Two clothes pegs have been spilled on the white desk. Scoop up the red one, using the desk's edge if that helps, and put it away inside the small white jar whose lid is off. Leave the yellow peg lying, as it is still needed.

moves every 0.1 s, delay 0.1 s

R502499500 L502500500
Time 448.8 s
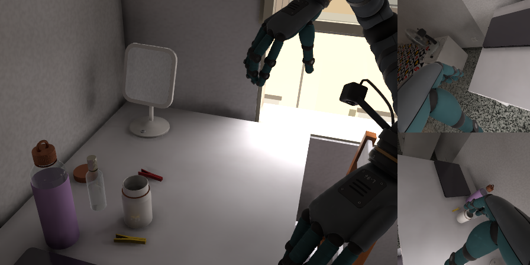C532 R540581431500600500411500455096t515488623i521606624m504606625r487607622l472604602e602574474 L537601337500600500589500545096t515512623i521394624m504394625r487393622l472396602e600565294

Rm500498500
Ri498500500m500481499r500489501l500498501
R501500499i496500500m500456485r500458494l502476507 L501499499
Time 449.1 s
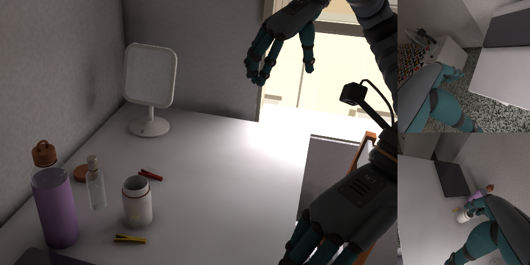C532 R540581431500600500411500455096t515488623i521606624m504605625r487606622l472604602e602574474 L538601337500600500589500545096t515512623i521394624m504394625r487393622l472396602e600565294

Ri495500500m502445462r502437467l506446496
Rm502459456r503449447l507439468
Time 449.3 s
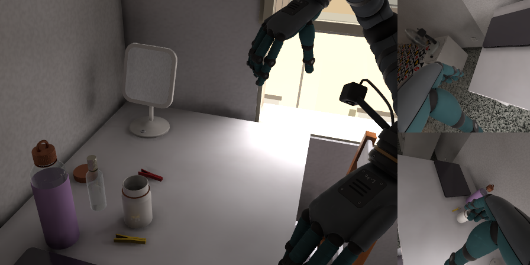C532 R540581431500600500411500455086t515488623i518605624m504572617r487577620l473589608e602574474 L537601337500600500589500545096t515512623i521394624m504394625r487393622l472396602e600565294

Ri498500500m502482469r502477457l505461455
Rl501489465
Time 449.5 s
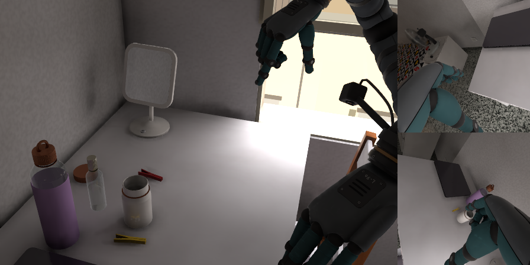C532 R540581431500600500411500455073t515488623i516605624m505548591r489543591l477550598e602574474 L537601337500600500589500545096t515512623i521394624m504394625r487393622l472396602e600565295

Rm500499494r500500496l500500486
Ri500499500m500500495r500501495l500501493
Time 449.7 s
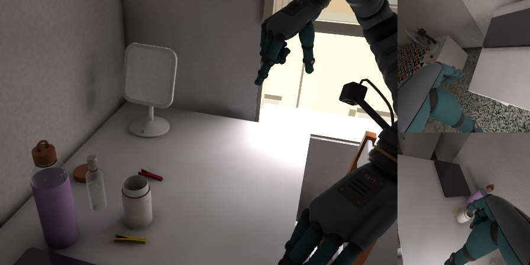C532 R540581431500600500411500455071t515488623i516605624m506543579r490540571l479538566e602574474 L537601337500600500589500545096t515512623i521394624m504394625r487393622l472396602e600565295

R497497504501499501500t500506501i500494501
R490492511502498502500t500511501i500489501
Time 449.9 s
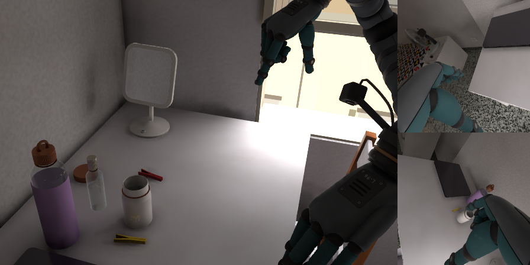C532 R540581431500600500411500454071t515488623i516604624m506543575r490540568l478539561e602574474 L537601337500600500589500545096t515512623i521394624m504394625r487393622l472396602e600565295

R481491519502497503500t500512501i500485501r500500499
R473493524503496503500t500513500i500486500
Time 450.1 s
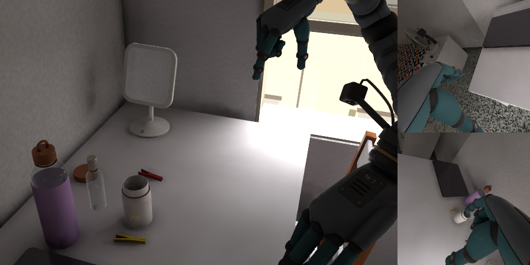C532 R537579434498600502412499453059t515496624i516596625m506544574r490541566l478539559e601573474 L537601337500600500589500545096t515512623i521394624m504394625r487393622l472396602e600565295

R468499527504495504500t500513500i500487500
R466506529505495505500t500513500i500487500
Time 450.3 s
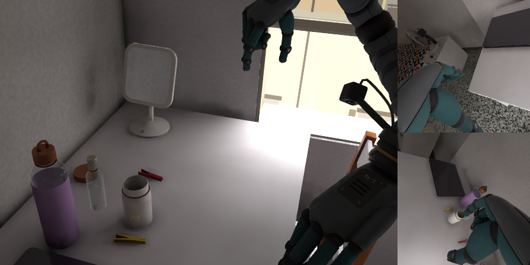C532 R529578440496600504414499450047t515503624i516587625m506543574r490540566l478539559e597573473 L537601337500600500589500545096t515512623i521394624m504394625r487393622l472396602e600565295

R466513528505495505500t500513500i500488500
R467518526504494505500t500511500i500488500
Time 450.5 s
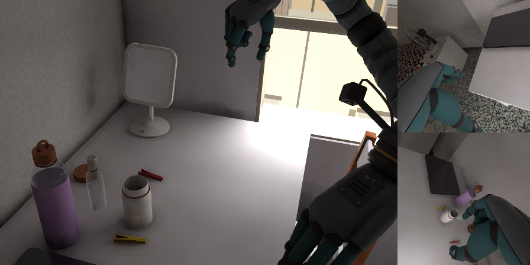C532 R521580447492599507416497446035t515511624i516579625m506543574r490540566l478539559e593574473 L537601337500600500589500545096t515512623i521394624m504394625r487393622l472396602e600565295

R468523524504494505500t500510500i500490500e484512500
R470526523505495505500t500509500i500496500
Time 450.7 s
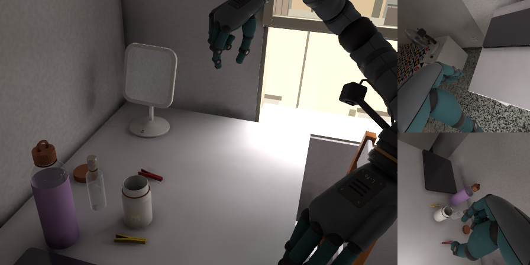C532 R513585453489599509419496442024t515518624i516572625m506543574r490540566l478539559e589577473 L537601337500600500589500545096t515512623i521394624m504394625r487393622l472396602e600565294

R471529521505495505500t500504500i499499500
R472532519505495505500t501510498i501488497m500500499r500500499l501500499
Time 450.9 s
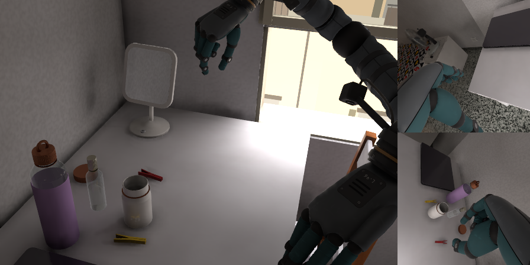C532 R506591458485598513421496439017t515524624i516569625m506543574r490540566l478539559e586580473 L537601337500600500589500545096t515512623i521394624m504394625r487393622l472396602e600565294

R474535518505495505500t500501500i500498500m500500501r501500500l501500500
R475536516505494505500t500506499i500495499m500500501r500500499
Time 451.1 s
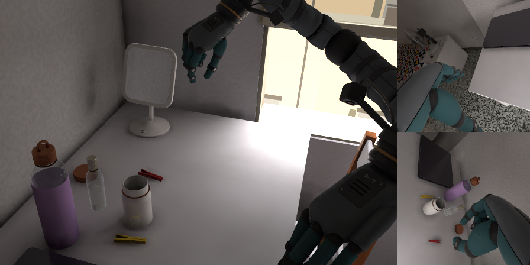C532 R499599463481597515424495435010t516528624i516563624m506543573r490540566l479539559e582584473 L537601337500600500589500545096t515512623i521394624m504394625r487393622l472396602e600565294

R476537515505494505500t501517495i502486495m500500498r500500498l500501498
R478538514505495505500t500502500i500498500m500501500r499500500l500500501
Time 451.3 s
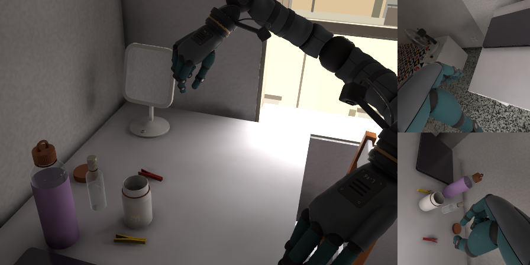C532 R493607467477596518427495432009t516529624i516563624m506543574r490540566l479539559e580588473 L537601337500600500589500545096t515512623i521394624m504394625r487393622l472396602e600565294

R479539512505495505500t500494502i499507502r500500501l500500501
R480541511505494505500t499489503m500500502
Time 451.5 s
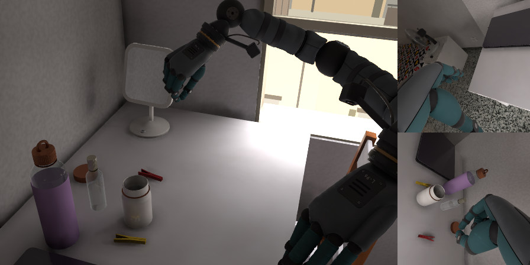C532 R488616470473594520430495429000t516536622i517557623m506544573r490540565l479539559e578591472 L537601337500600500589500545096t515512623i521394624m504394625r487393622l472396602e600565294

R482543510505493505500
R484544508505493505500
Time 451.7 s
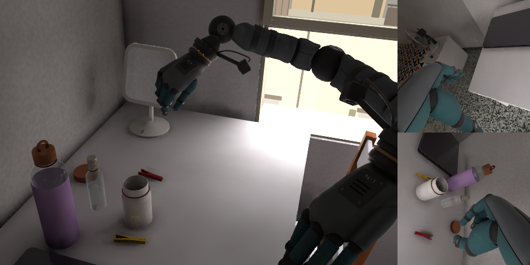C532 R483626473469592522434496425012t515528624i516565625m506544575r490540566l479539559e575593471 L537601337500600500589500545096t515512623i521394624m504394625r487393622l472396602e600565294

R485545505506493506500
R487546503506493507500
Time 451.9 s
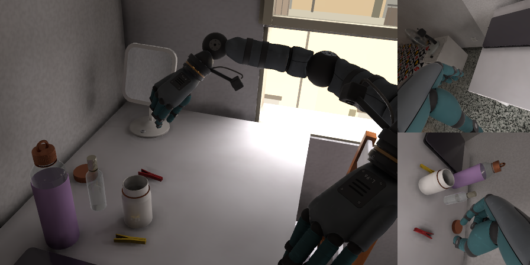C532 R479636475464590524438496421013t515527624i515566625m506544575r490540566l479539560e573596470 L537601337500600500589500545096t515512623i521394624m504394625r487393622l472396602e600565294

R491544501506492507500
R495541498507492507500
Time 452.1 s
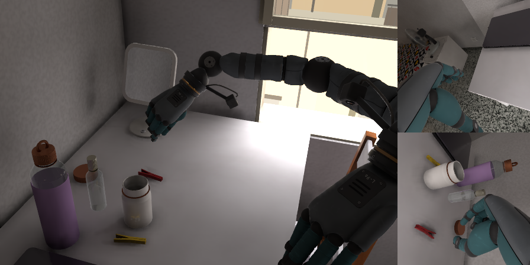C532 R475646475458587526443497418013t515527624i515566625m506544575r490540566l479539560e571599469 L537601337500600500589500545096t515512623i521394624m504394625r487393622l472396602e600565294

R499534496506493506500
R503526495505494505500
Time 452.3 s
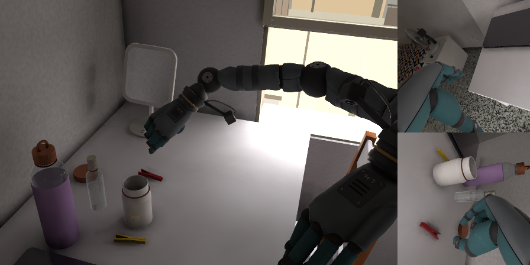C532 R474655475453584527448499415013t515527624i515566625m506544575r490540566l479539560e569602468 L537601337500600500589500545096t515512623i521394624m504394625r487393622l472396602e600565294

R504515496503496503500
R503505497501498501500
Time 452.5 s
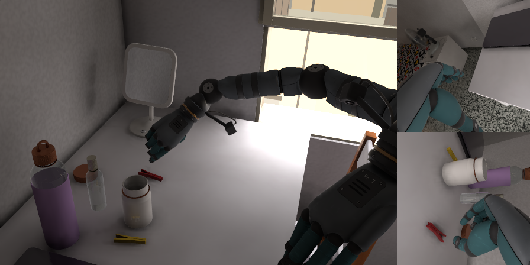C532 R474661474449581528451500413013t515527624i515566625m506544575r490540566l479539560e569603468 L537601337500600500589500545096t515512623i521394624m504394625r487393622l472396602e600565294

hold
R502498499
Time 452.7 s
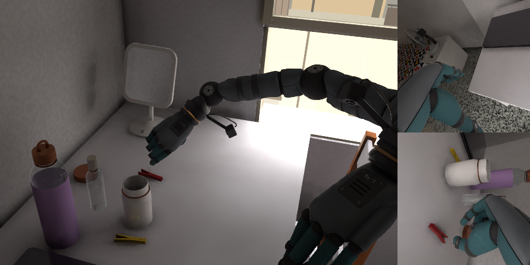C532 R474661474448581528452500412013t515527624i515566625m506544575r490540566l479539560e569603468 L537601337500600500589500545096t515512623i521394624m504394625r487393622l472396602e600565294

hold
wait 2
R504497499
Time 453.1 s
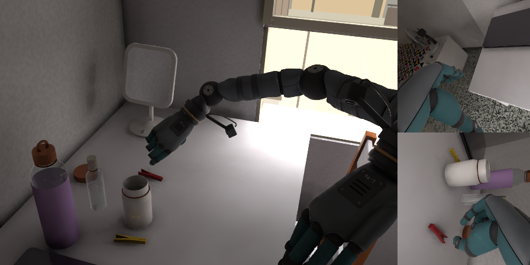C532 R474661474448581528452500412013t515527624i515566625m506544575r490540566l479539560e569603468 L537601337500600500589500545096t515512623i521394624m504394625r487393622l472396602e600565294

hold
hold
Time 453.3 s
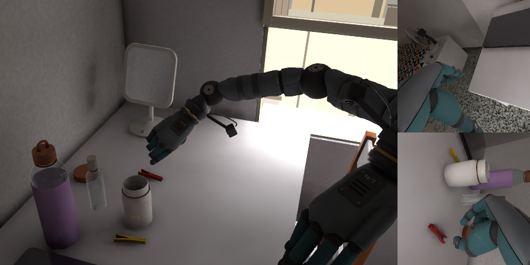C532 R474661474448581528452500412013t515527624i515566625m506544575r490540566l479539560e570603468 L537601337500600500589500545096t515512623i521394624m504394625r487393622l472396602e600565294

hold
R502510500t500502500i500499500m500500499
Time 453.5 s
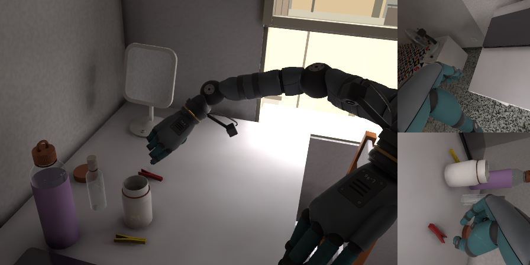C532 R474661474448581528452500412013t515527624i515566625m506544575r490540566l479539560e570602468 L537601337500600500589500545096t515512623i521394624m504394625r487393622l472396602e600565294

R502520500t500507499i500494499m500500498r500500499l500500499
R502525500501500501500t500503500i500498500m500500499r500500499l501500500
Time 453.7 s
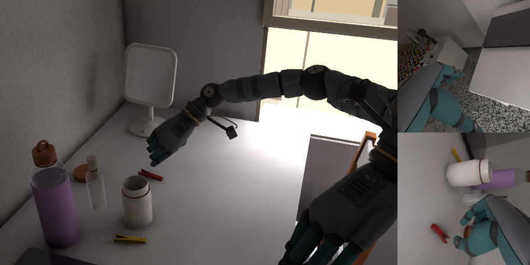C532 R474664474448581528452500412012t515528624i516565625m506544574r490540566l479539559e569603468 L537601337500600500589500545096t515512623i521394624m504394625r487393622l472396602e600565294

R501525500t500499500i499500500r499500500l501500500
R502523500m500500501r500500501l500500501
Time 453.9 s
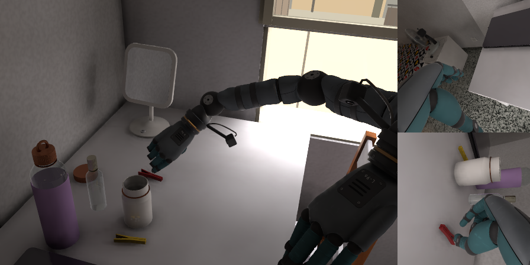C532 R474670474448581528452500412007t515531624i516563625m506544573r490540566l479539559e568607467 L537601337500600500589500545096t515512623i521394624m504394625r487393622l472396602e600565294

R502519500t500498500
R502513499i500501500
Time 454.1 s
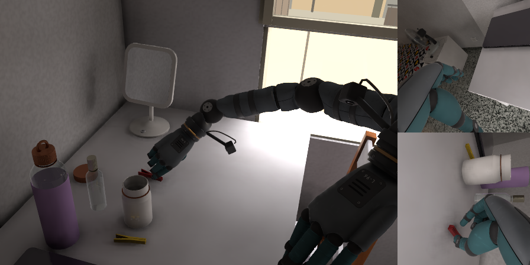C532 R474675474448581528452500412010t515529624i515564625m506544574r490540566l479539560e567610466 L537601337500600500589500545096t515512623i521394624m504394625r487393622l472396602e600565294

R502508499
hold
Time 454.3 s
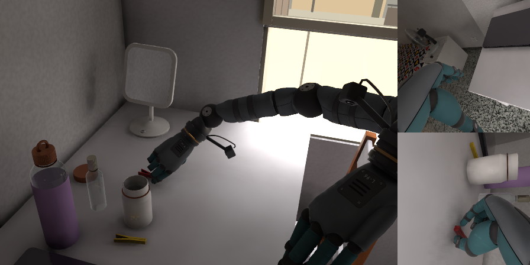C532 R474677474448581528452500412010t515529624i515564625m506544574r490540566l478539560e566613464 L537601337500600500589500545096t515512623i521394624m504394625r487393622l472396602e600565294

hold
R502503499500500499500
